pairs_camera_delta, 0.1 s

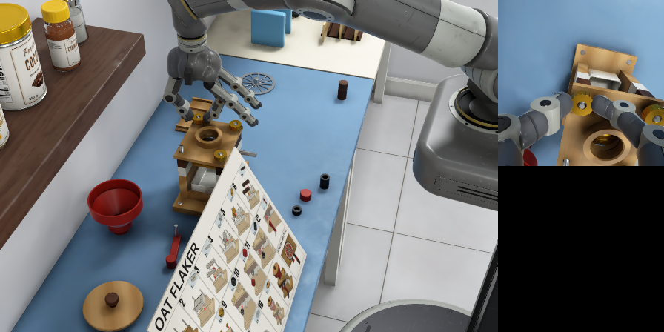R -113 -117 1510, 1 74 67, 99 8 -10, 18, tips 0 -21 175, 30 126 155, 0 21 178, -30 126 156. Base. Camera 1098, -1 -74 -67

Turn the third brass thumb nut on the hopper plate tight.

position x=+0 y=-1 z=-1 rotation rx=+0.0 ry=+4.8 rz=+4.4 grip=-15 thumb thumb_x=+0 thumb_y=+23 thumb_z=-11 index index_x=+0 index_y=+0 index_z=+0 middle middle_x=+0 middle_y=-37 middle_z=-19 ring ring_x=+0 ring_y=+0 ring_z=+0
